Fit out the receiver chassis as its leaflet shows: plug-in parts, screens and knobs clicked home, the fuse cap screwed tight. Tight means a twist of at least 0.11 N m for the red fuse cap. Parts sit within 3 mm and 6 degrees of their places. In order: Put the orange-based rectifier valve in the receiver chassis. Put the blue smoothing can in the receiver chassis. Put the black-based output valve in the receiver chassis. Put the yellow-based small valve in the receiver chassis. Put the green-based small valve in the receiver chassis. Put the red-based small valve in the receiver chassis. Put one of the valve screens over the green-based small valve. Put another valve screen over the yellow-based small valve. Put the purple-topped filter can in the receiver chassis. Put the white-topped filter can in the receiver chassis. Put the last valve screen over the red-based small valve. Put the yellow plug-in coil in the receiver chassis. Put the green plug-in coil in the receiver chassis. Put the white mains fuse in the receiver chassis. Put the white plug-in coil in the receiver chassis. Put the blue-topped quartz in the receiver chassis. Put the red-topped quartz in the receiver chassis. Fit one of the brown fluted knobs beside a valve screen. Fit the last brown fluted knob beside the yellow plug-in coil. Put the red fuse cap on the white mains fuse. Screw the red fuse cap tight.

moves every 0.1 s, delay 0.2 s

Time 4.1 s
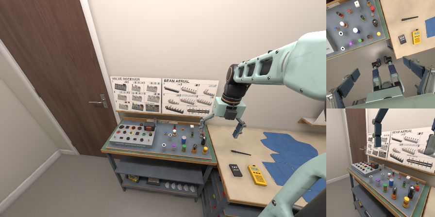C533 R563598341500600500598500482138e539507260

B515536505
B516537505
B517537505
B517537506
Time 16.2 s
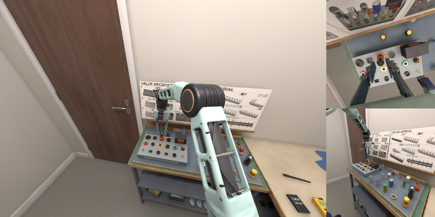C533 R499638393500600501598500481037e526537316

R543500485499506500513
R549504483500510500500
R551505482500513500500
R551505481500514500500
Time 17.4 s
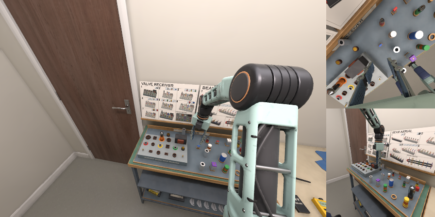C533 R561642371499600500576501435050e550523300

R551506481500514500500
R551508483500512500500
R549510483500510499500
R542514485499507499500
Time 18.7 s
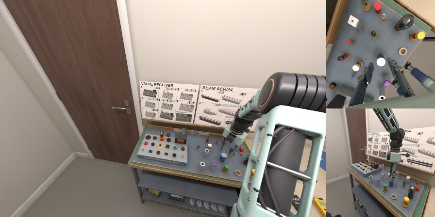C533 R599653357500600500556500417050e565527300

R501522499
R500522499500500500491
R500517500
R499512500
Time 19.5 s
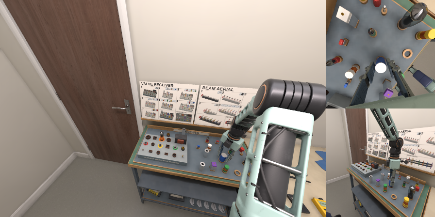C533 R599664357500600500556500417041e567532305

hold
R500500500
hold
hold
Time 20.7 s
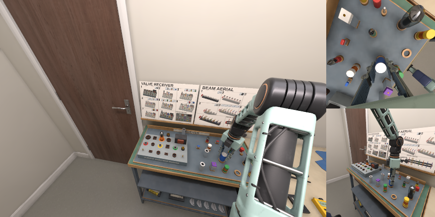C533 R599661357500600500556500417031e566529302

R474470509
R464475514
R458479517
R455484518
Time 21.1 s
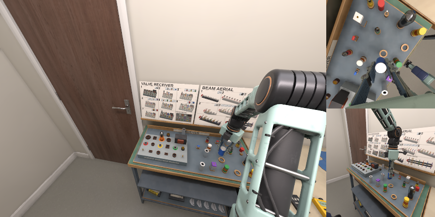C533 R590647360500600500556500417031e558524298

R452486518500500500500
R453490518
R451491519
R452492518
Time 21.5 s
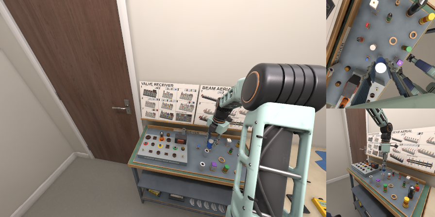C533 R570640368500600500556500417031e549522299

R452492518
R451492519e486504507
R452493518
R453494518
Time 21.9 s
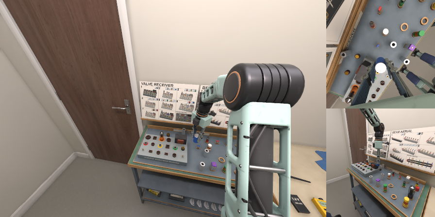C533 R549637376500600500556500417031e542523302

R451495518
R451499518
R453503518
R460512516
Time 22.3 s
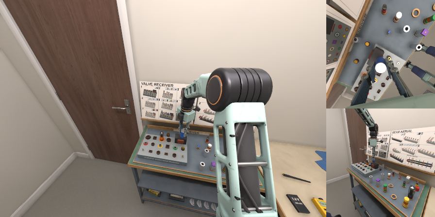C533 R531634383500600500556499417031e536526305

R468519512
R480526507
R490529504
R498524502
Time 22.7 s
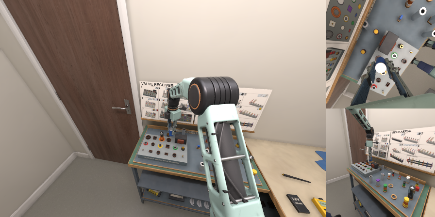C533 R512640390500600499556499417031e527534314

R500516500
hold
R500501500
hold
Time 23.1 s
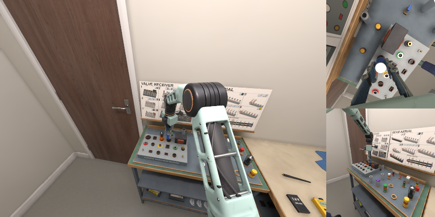C533 R511650391500600500556500417031e526537316

hold
R501502499
R501505499
R501508499
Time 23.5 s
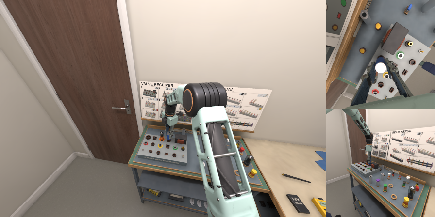C533 R511650391500600500556500417031e526537316

R500510500
R500510500
R500510500
R500514500
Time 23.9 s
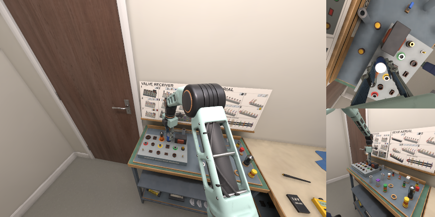C533 R511653391500600500556500417031e526539318

R500517500
R500518500
hold
hold
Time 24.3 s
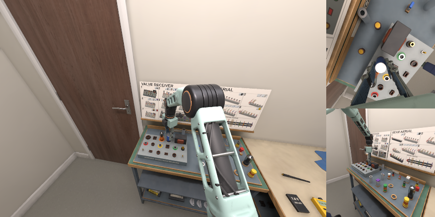C533 R511653392500600500556501417031e526539319

R500508500
R500501500
R500499500
hold
hold
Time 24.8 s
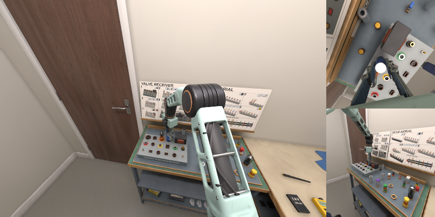C533 R511653391500600500556500417031e526538317

R500499500500500500510
R500500500500500500509
hold
hold
hold
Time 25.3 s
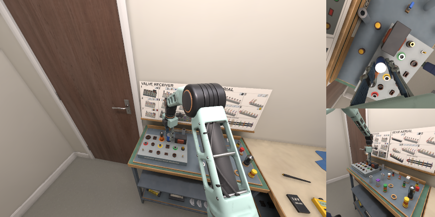C533 R511653391500600500556501417040e526538317

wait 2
R500493500
R500484500
R501474499
R505469498
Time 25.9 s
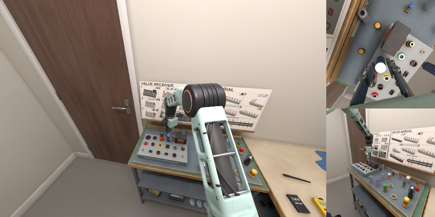C533 R511651391500600500556500417040e526537316

R517473495
R530480491500499500500
R541488487500496500500
R548494485499493500500
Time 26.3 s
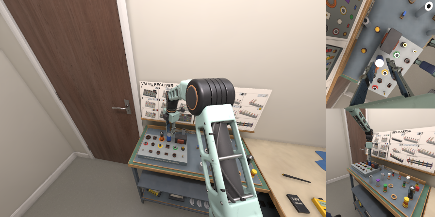C533 R516640389500600501556501417041e530531310

R551498484499491500500
R551500484499490500511
R550500484500489499500
R550500484500489499500
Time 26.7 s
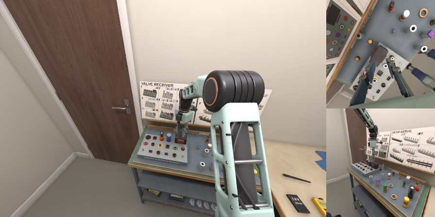C533 R536637382499600500565501424040e540526305

R550500483500489500500
R551501484500489500500
R550501484499489500500
R550501484499489499500
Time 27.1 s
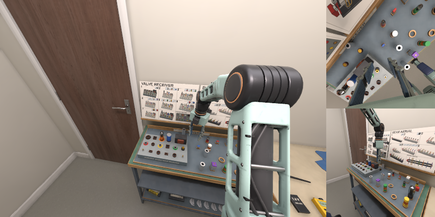C533 R558637375499600501577501436052e549523300

R551500484500489499500e523500491
R550500484500489500500
R550500483500489500500
R549501484500489500500
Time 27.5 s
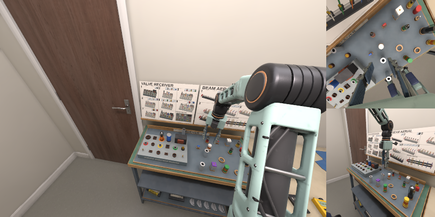C533 R580637368500600500587500450052e559523296

R550501484500489499500
R551501484500489499500
R549500484500490500500
R550500484500490500500
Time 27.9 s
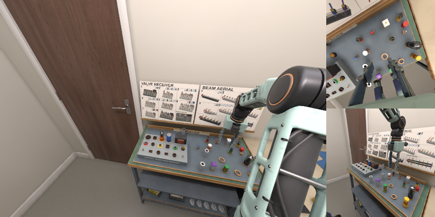C533 R602637361500600500594501465052e568524294

R550503484500491499500
R548506485500493499500
R541512486500496499500
R530516490500498500500
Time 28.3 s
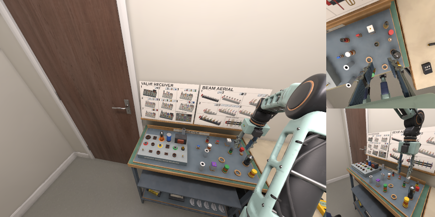C533 R623638354500600500598500479052e579529292

R518515494
R508511498500500499500
R501506500
hold
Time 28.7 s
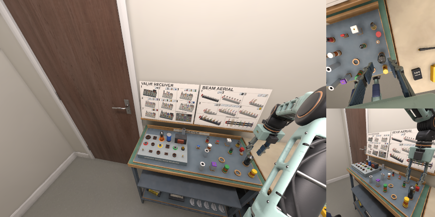C533 R635644350499600500598501482052e584533293

R500500500
hold
R500502500
R500510500
